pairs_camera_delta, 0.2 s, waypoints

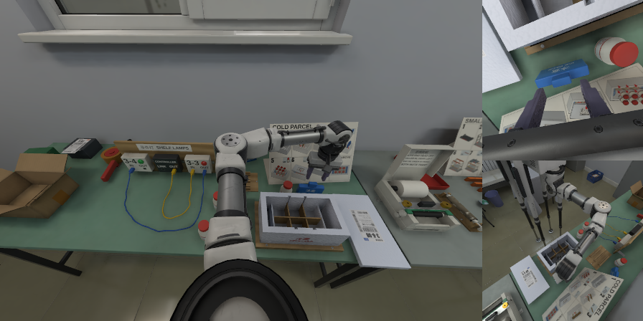R 320 70 688, 0 72 69, -99 -10 11, 54. Base. Camera 661, 0 -72 -70

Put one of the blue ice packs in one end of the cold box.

position x=+2 y=+1 z=+4 rotation rx=+0.5 ry=-1.4 rz=-1.4 | base forward=+0 left=+0 turn_left=+0.0
